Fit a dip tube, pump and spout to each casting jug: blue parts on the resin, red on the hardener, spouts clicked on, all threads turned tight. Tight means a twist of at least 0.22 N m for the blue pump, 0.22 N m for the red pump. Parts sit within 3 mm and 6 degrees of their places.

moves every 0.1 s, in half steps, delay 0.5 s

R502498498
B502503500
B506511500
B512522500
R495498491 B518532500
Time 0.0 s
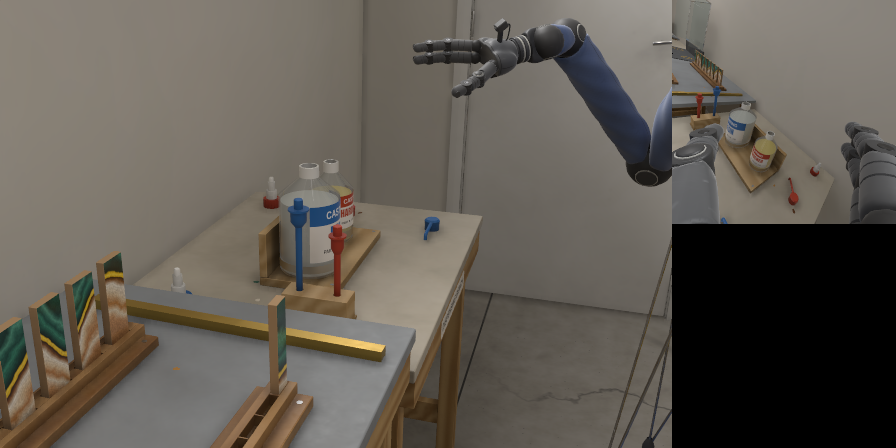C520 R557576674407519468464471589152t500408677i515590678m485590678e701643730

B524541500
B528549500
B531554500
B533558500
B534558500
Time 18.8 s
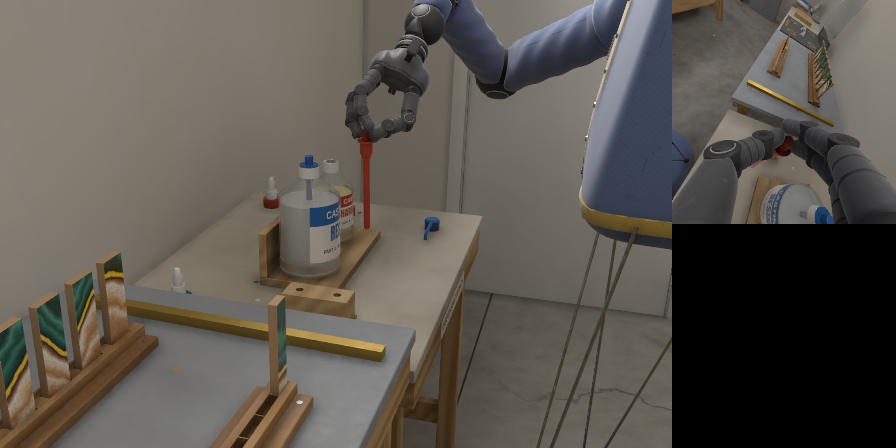C520 R516584586459558430410460519000t500490676i515506676m485520678e602584726

R482456604498520502500t500504498i500501500m500492497
R476464600498518502500t500504499i500501501m500493498
R464472600498518502500t500503499i500502501m500494498
R455482595498518502500i500501501
R449496582498516502500
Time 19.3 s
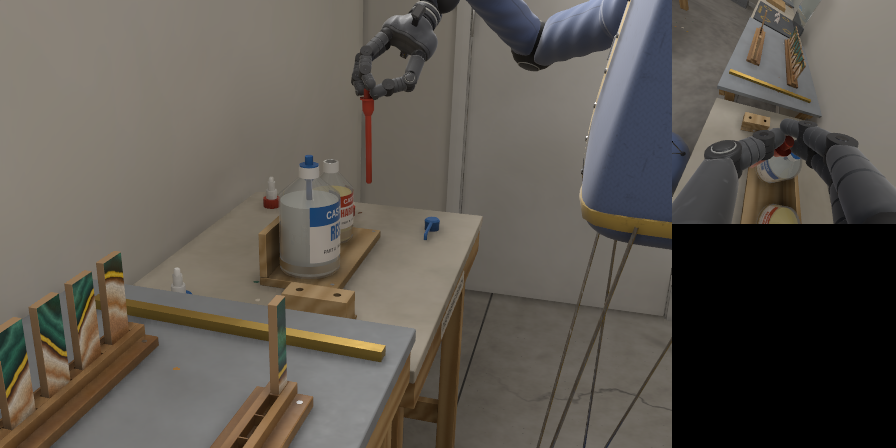C520 R517572614447558438415460536000t500490676i515504676m485520678e625570739

R451510564500512502500
R463522540500508502500t500505498i500499499m500493498
R479526519500506502500t500506497i500498499m500492497
R493516505t500507497i500497499m500491497
Rt500504499i500501500m500493498
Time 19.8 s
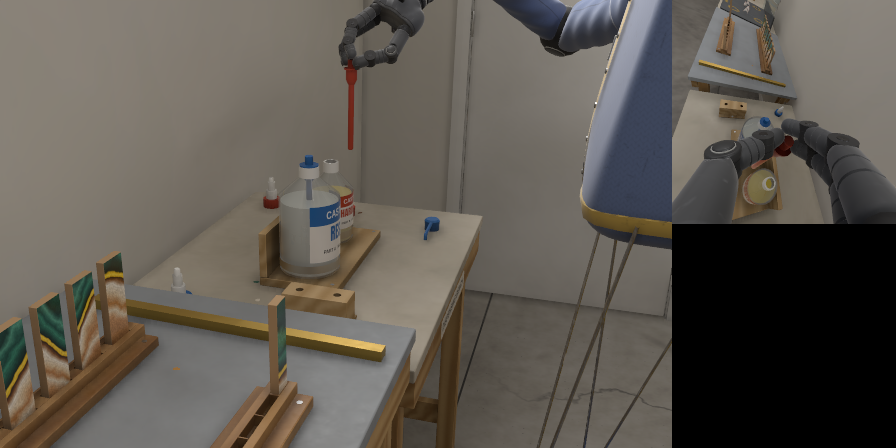C520 R508563644436556448424460551001t500489676i515506677m485520678e642562743

Rt500503499m500494498
hold
R501498496
R501498496
hold
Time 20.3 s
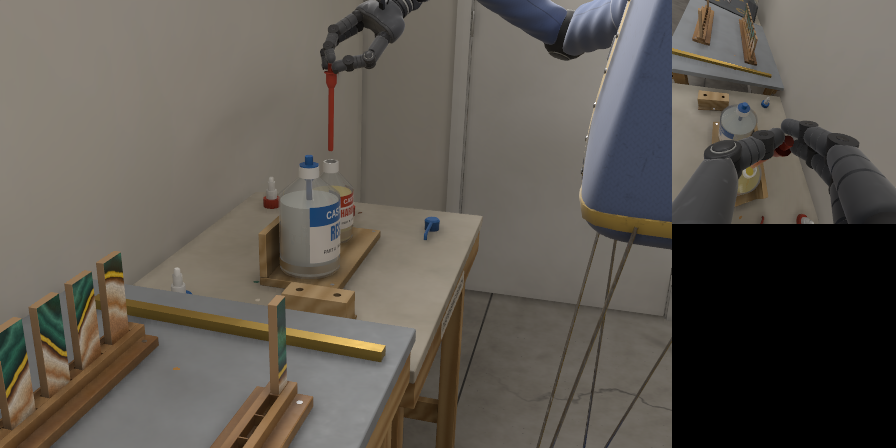C520 R500568652433555451427460555000t500490676i515505676m485520678e644565742

R501498494
hold
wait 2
R499514496504500497500e506498501
R497536496505500495500
R497558496
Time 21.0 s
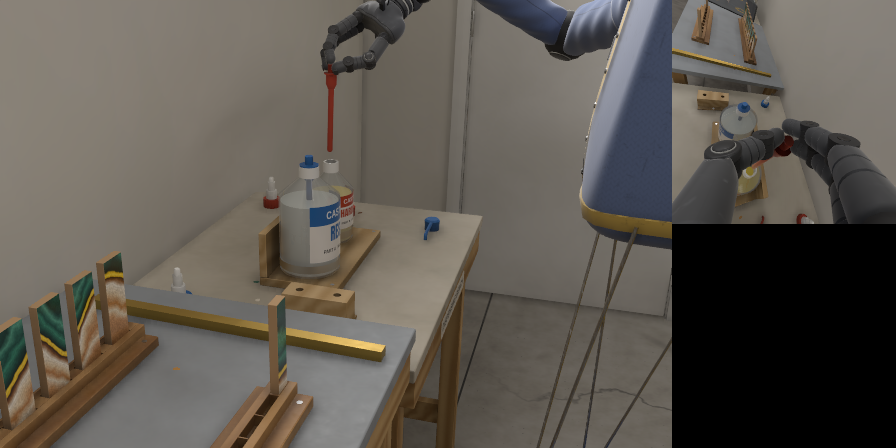C520 R500568652432555451427460555001t500489676i515506676m485520678e643565742

R500576498
R502584500
R502592498
R502590498
R501584496
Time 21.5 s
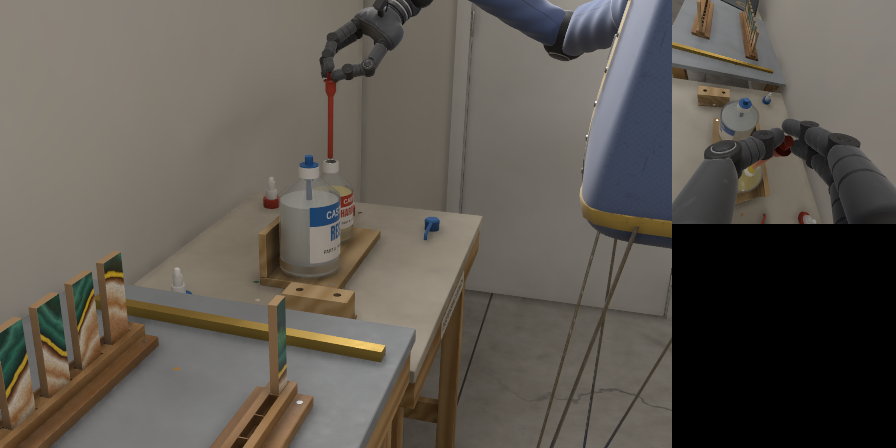C520 R500576651434558452426460554001t500489676i515506676m485520678e643567742

R501572496
R502554498t500504498i500499500m500493498
R502540500t500503499i500500501m500494498e520508497
R502528498
R501526496
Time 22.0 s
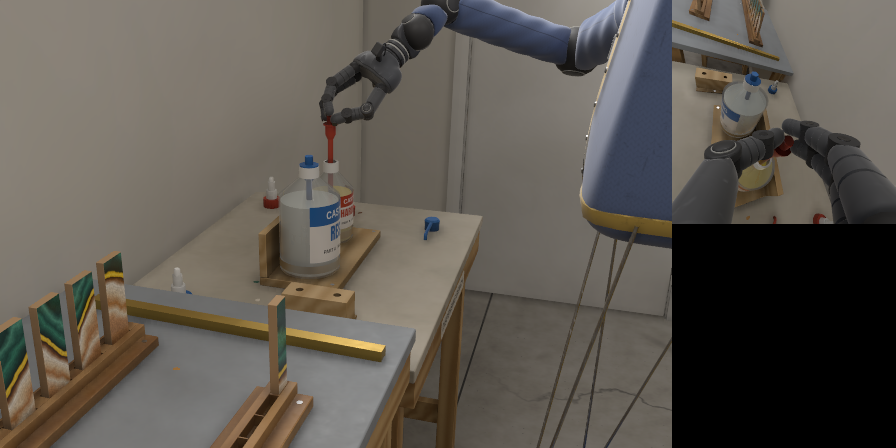C520 R500599651434557452426460554001t500489676i515506676m485520678e651576739

R501526496
R502524498
R502520498
R500510498
R500502498
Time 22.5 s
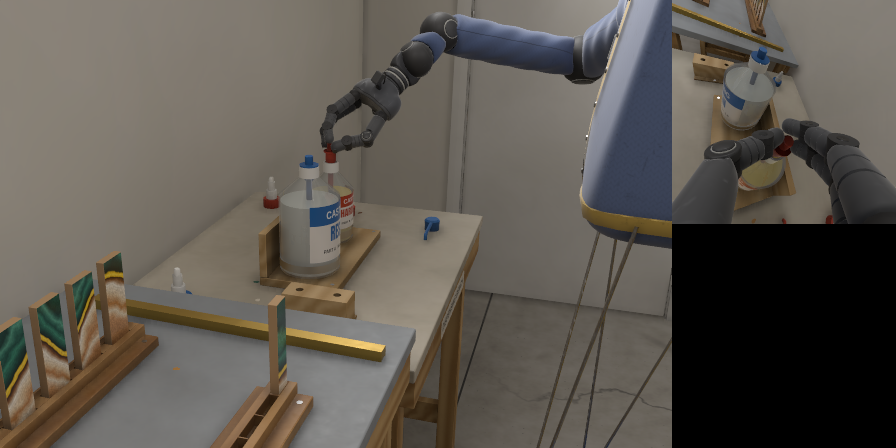C520 R500610651433557452426460554002t500489677i515507677m485519678e653579738

Rt500503498i500499499m500492497
Rt500504498i500498499m500491497
Rm500493498
Rt500501500i500500501m500498499
Rt500499500i500502500m500501500
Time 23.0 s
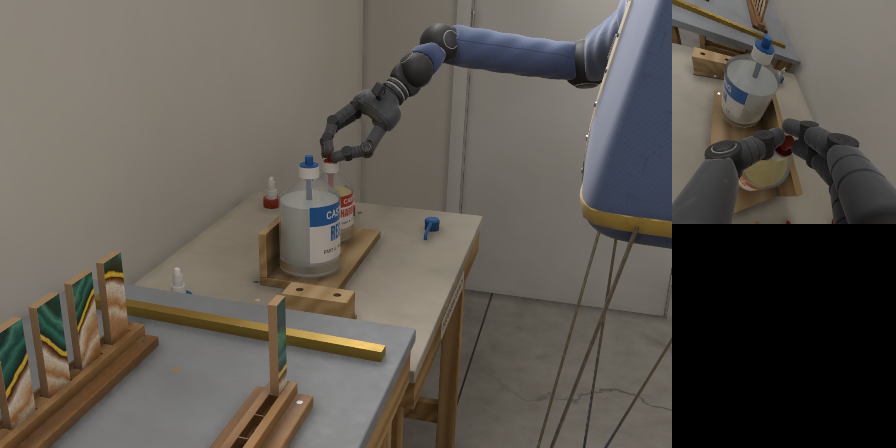C520 R500615651433557452426460554001t500490676i515507677m485520678e655581737

Rt500497500i500503500m500502500
R500500498500502498500t500496500i500505500m500503500
Rt500494501i500506501m500504500
R502500498500500500500t500488502i500511501m500506500
Rt500487502m500502500
Rt500488501m500498500
Rt500496500i500503500m500495500
R500496498t500501500m500494500
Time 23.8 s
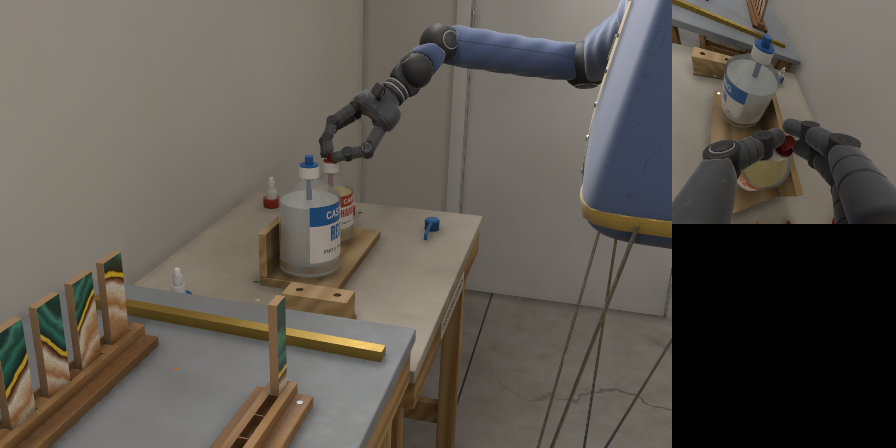C520 R500615651433557452427460555005t500489675i515509677m485523678e654582737

R500494500t500504500
Rt500503500
R500496500
hold
hold
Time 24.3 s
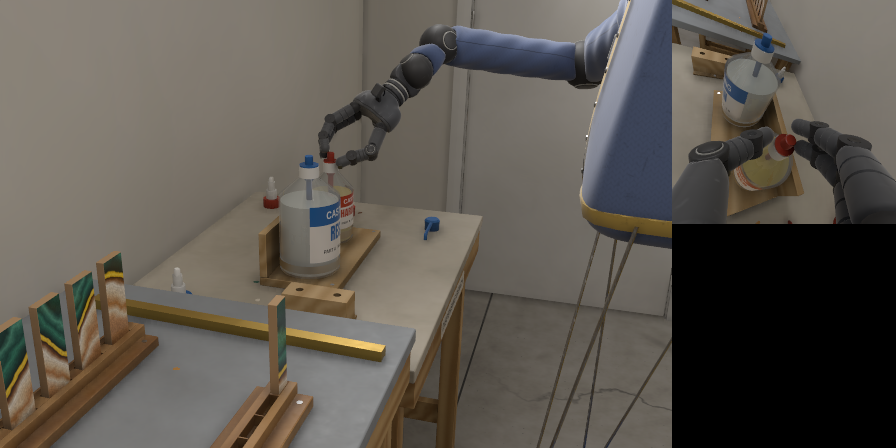C520 R500616651433557452426460555024t500475677i515519678m485524678e655582737

hold
R506478501502500500500t500492500i500509500m500508500
R510462503504498501500t500483500i500517500m500516500
R499456490515490504500t500480500i500521501m500520500
R479464469527478508500
R454474446540466512500i500508500
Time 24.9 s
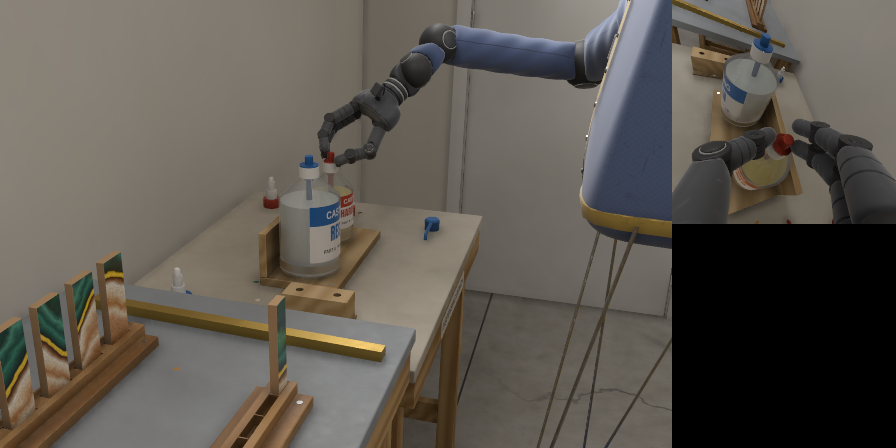C520 R500615652433557452426460555019t500478677i515519678m485520678e655581737

R440482434553458517500
R433490425561448520500
R433496427565442519500
R435500428565438517500e344476468
R438502432565434517500e349466463
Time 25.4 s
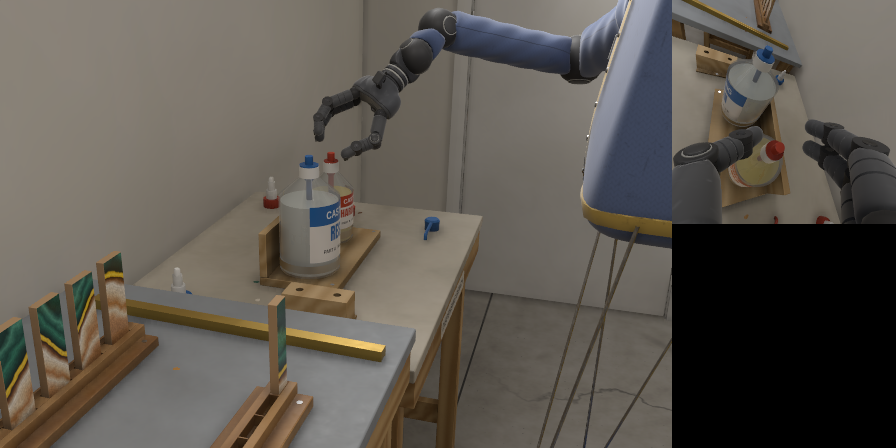C520 R498607649435561454424450541059t500458677i515540679m485540678e642580737

R440502434563430515500e357462458
R442506436559430514500e368462452
R443506438557428514500
R447510439554428512500
R447510439554424508500
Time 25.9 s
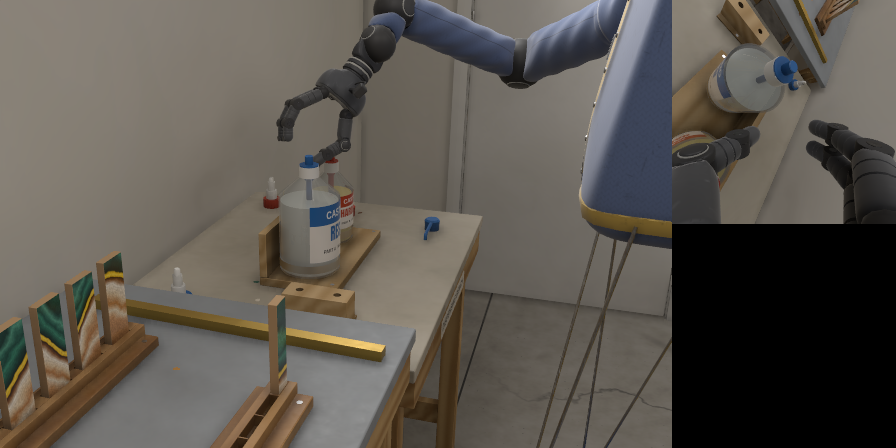C520 R482607633444572459430433477062t500457677i515541678m485541678e609579731

R445512441551422507500
R445512441547420505500
R447514441545418504500e402446425
R447516441541416504500e408434424
R445520441538414501500e411428418
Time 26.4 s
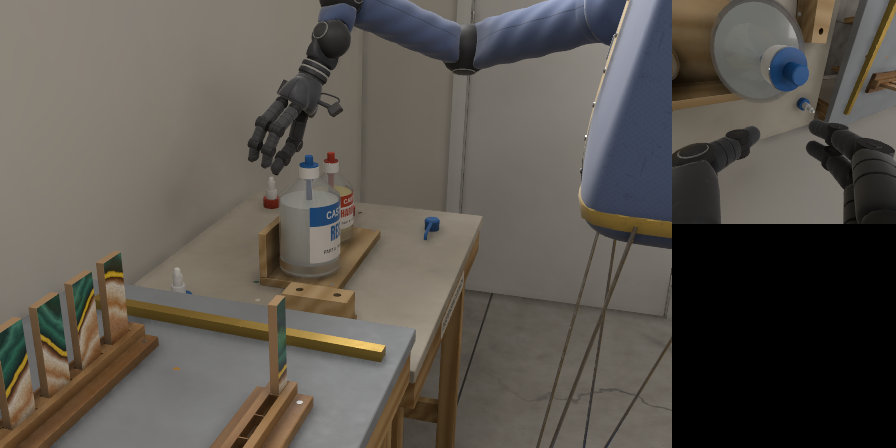C520 R466610615458586469484460410062t500457677i515542678m485541678e568566714

R445522441536414499500e417432411
R445524439534414497500e419434400
R445530439530414496500e424412396
R445534437525414494500
R445540443523418493500e433396370
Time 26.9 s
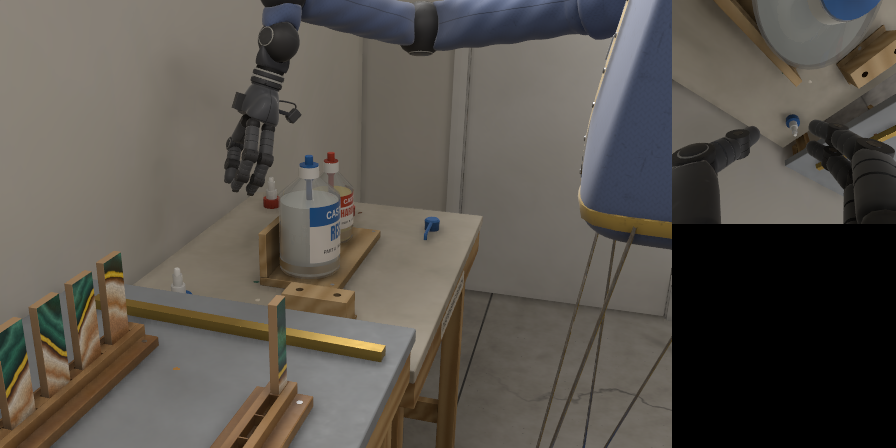C520 R453615602472594479549495413062t500457677i515542678m485541678e547554697

R445552443521418491500e437418354
R451556452517424492500e449448358
R468574458511432490500e460478364
R479562479507452495500e476482402
R493548491504474499500
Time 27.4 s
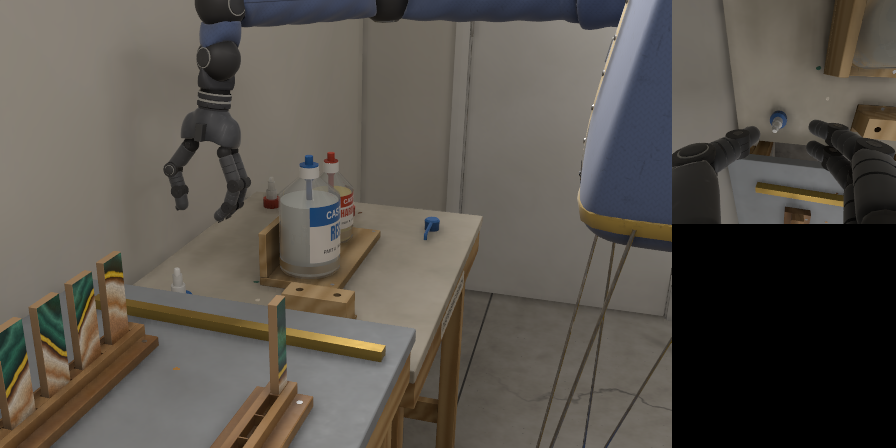C520 R438623587488599490596509475062t500457677i515542678m485541678e525534670

R502530498
R504512499
R504500499500500500500
hold
R502498498
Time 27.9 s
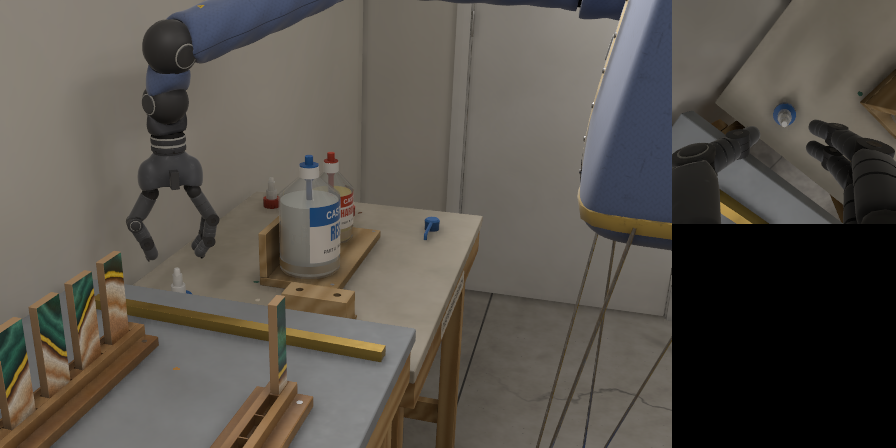C520 R427641576501600500592499539062t500457677i515542678m485541678e513519634

R502508500
R502526502t500501500i500499500m500499500
R503542504t500503500i500498500m500498500
R501550504t500509498i500493499m500493499
R501554504t500504499i500497499m500497499
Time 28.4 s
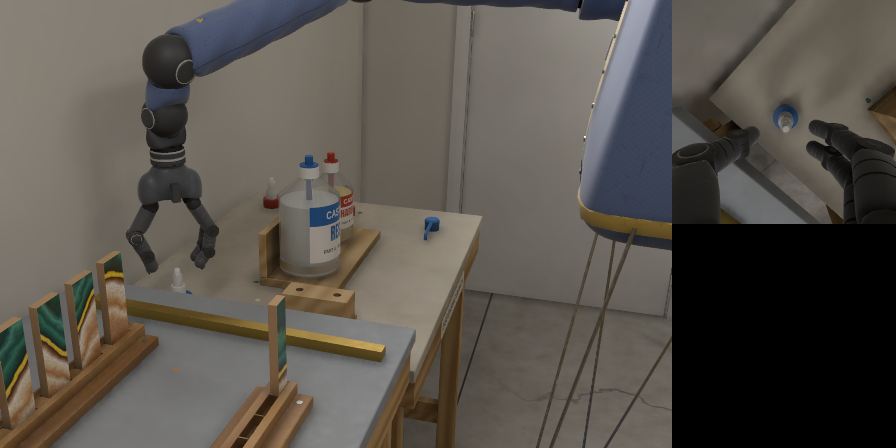C520 R428644576500600500591500541062t500457677i515542678m485541678e513521634

R502552500t500499500i500501500m500501500
R504546497i500502501m500503501
R502534498t500499501i500500501m500500501
R502520500t500504500i500495500m500495500
R502508498500502502500t500505500
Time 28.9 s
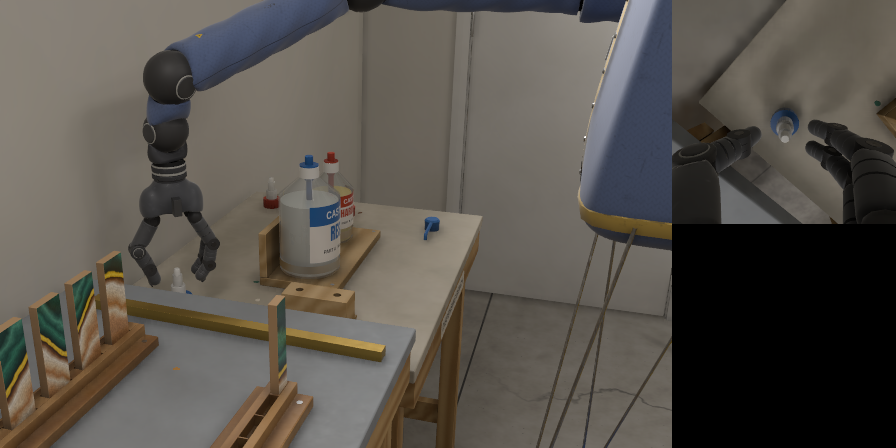C520 R428652577501600500591499541057t500460676i515539678m485539678e513526633

Rt500505500i500495500m500494500
Rt500505500i500495500m500495500
Rt500505500i500495500m500495500
Rt500505500i500495500m500495500
Rt500499500i500501500m500495500
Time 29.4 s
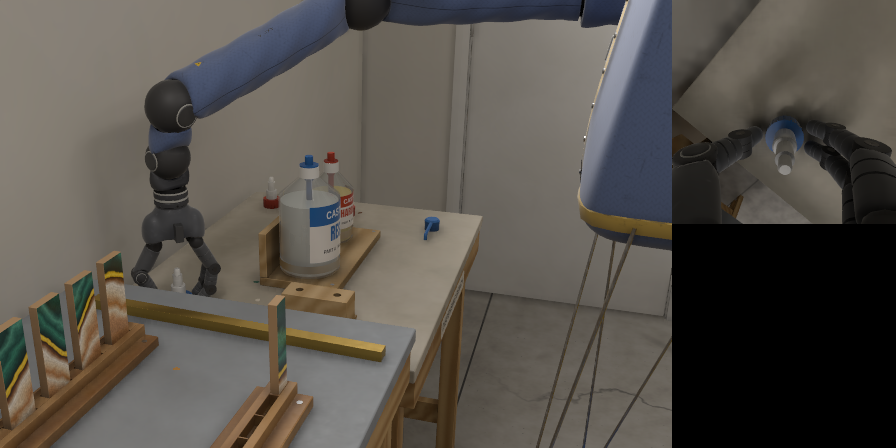C520 R428663577501600500591499541054t500461677i515538678m485538678e512534631

Rt500499500i500500499m500495500
Rt500506499i500496499m500497499
Rt500514496i500490498m500493498
Rt500520494i500486497m500488497
R502498500i500486496m500487496
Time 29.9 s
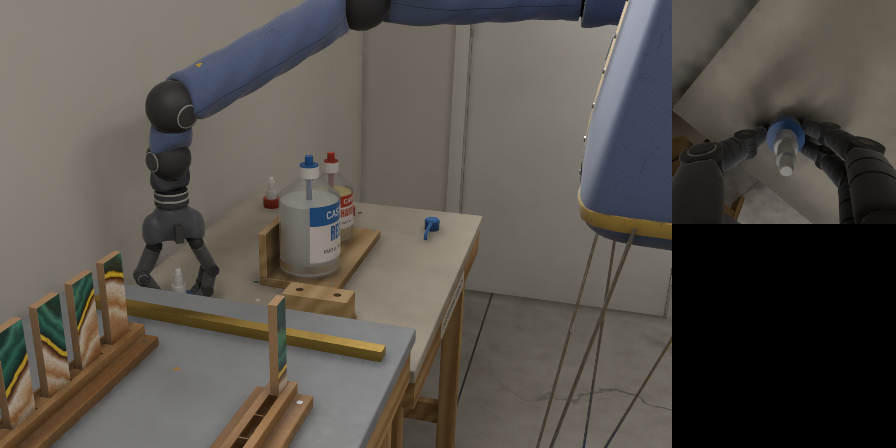C520 R428663577500600500592500540042t500468677i515532678m485531678e512534632

Ri500485496
R502486500m500486496
R502466498
R508440503500494500500
R521422509500484500500
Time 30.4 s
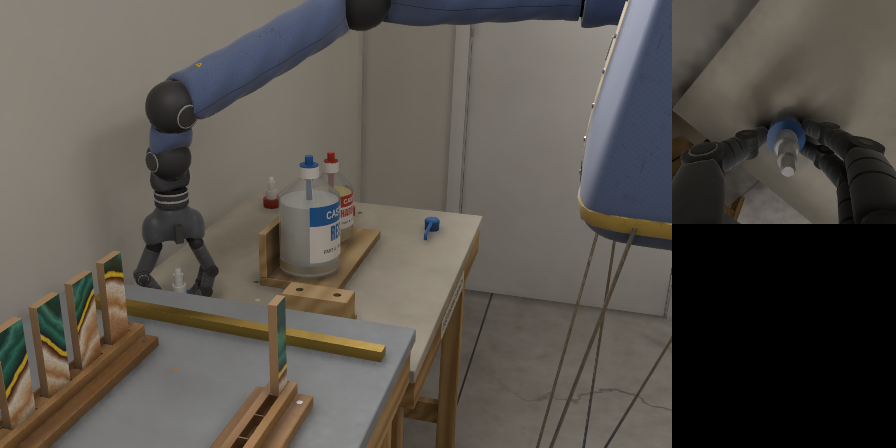C520 R428663577500600500591500540039t500470676i515531678m485530678e512534632

R535410517500476500500
R548406525500470500500
R559406532500464500500
R563408533500460498500e529416561
R565412533500456498500
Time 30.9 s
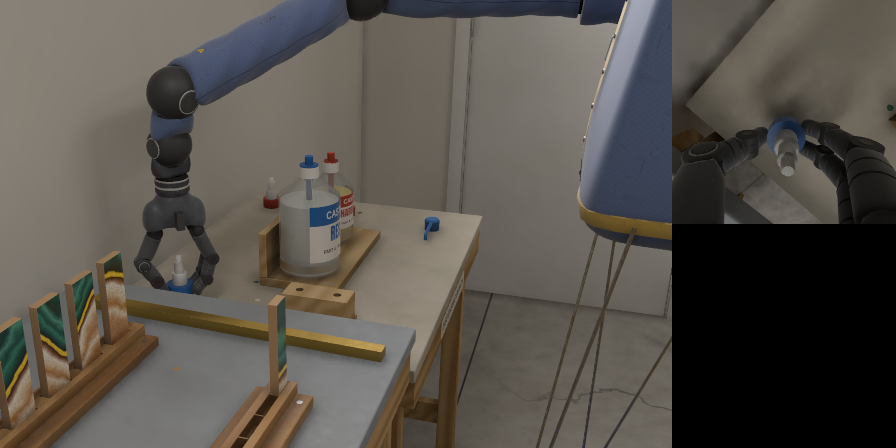C520 R429655578500600500590500543038t500470676i515531678m485530678e513529634

R568416535502456498500
R570416536502454498500
R570418536500454498500
R574420536500454498500
R574422538500454498500
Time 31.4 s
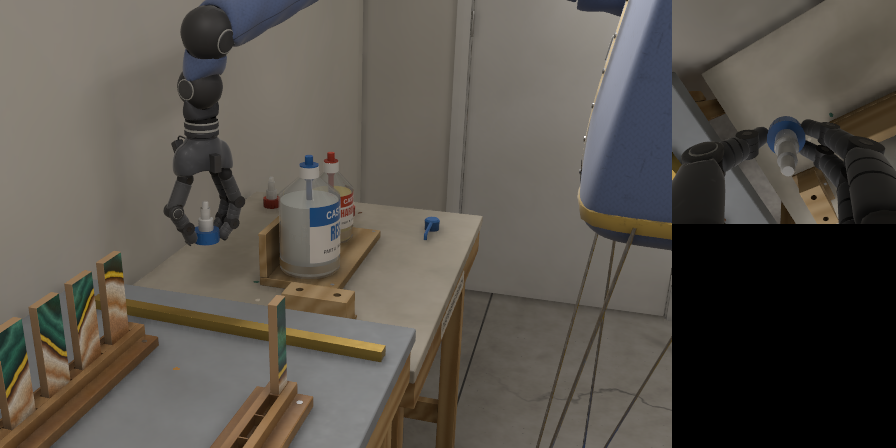C520 R442631585498600500573501569038t500470676i515531678m485530678e519508651

R576426538502456498500
R579428541502456498500
R579432541502460498500e562440550
R576440540500466498500e564448549
R570458534500472498500
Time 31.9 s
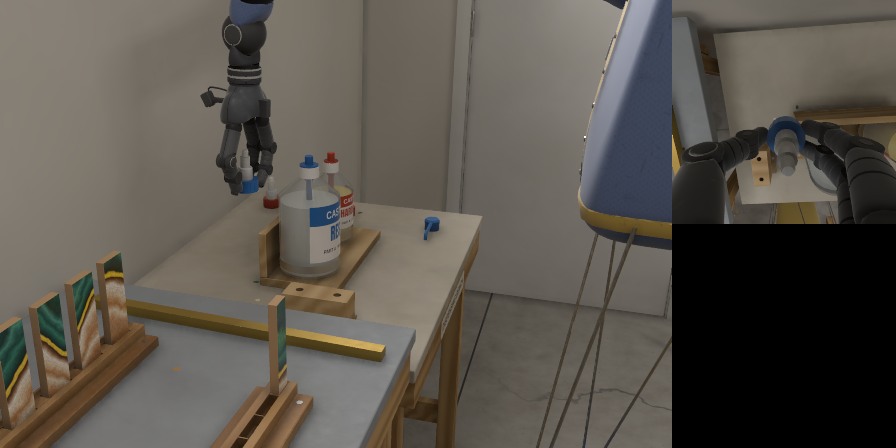C520 R461610596497600500539501592038t500470676i515531678m485530678e532487668

R559480532502480498500
R542504522502486498500
R520522509500492498500
R508522501500496498500
R502510498
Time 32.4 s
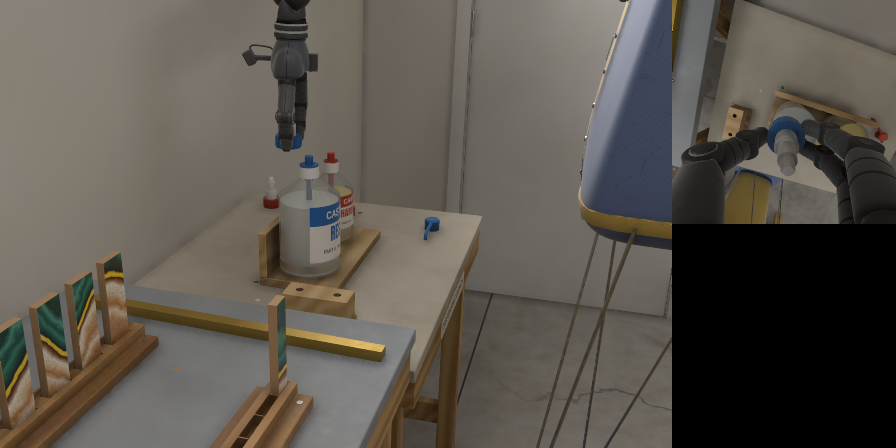C520 R482593608497600499502501600038t500470676i515531678m485530678e551468686

hold
hold
hold
hold
hold
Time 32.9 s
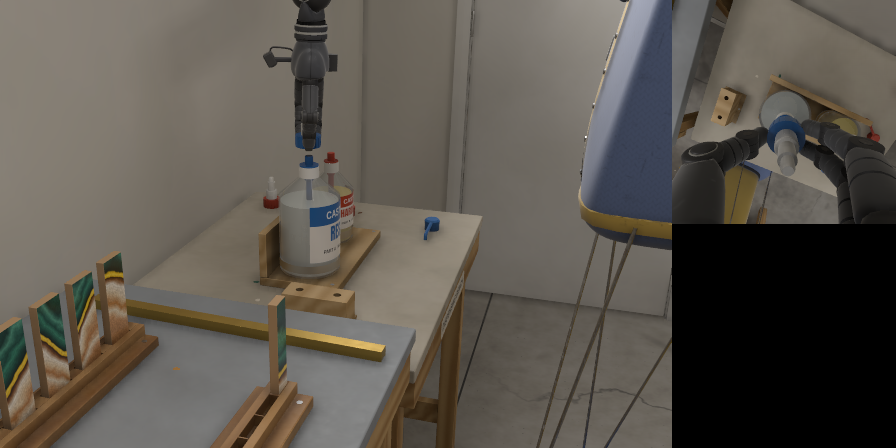C520 R488596611498600499495501600038t500470676i515531678m485530678e554469690

R501500496
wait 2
R502498498500498500500
R504504497502488500500
R504510497502480500500
R503514495504474499500
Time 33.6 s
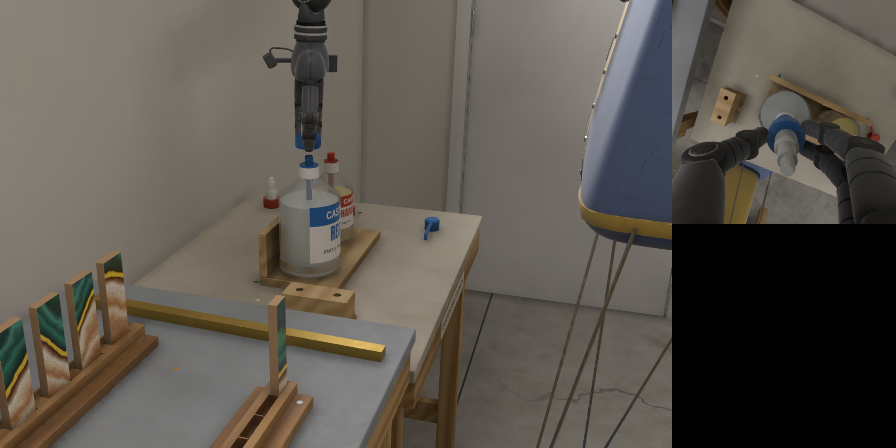C520 R488596611498600499495501600038t500470676i515531678m485530678e554469690

R504514497504474499500
R503518495502482500500
R502524498500492500500
R502522498
R500516498
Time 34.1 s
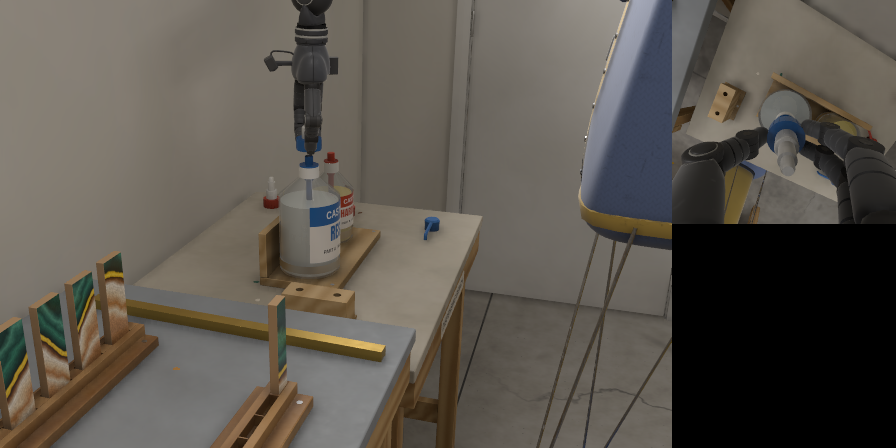C520 R488598611498600500487500599038t500470676i515531678m485530678e553470689

R501512496
R501510496e494506499
R502506498
hold
hold
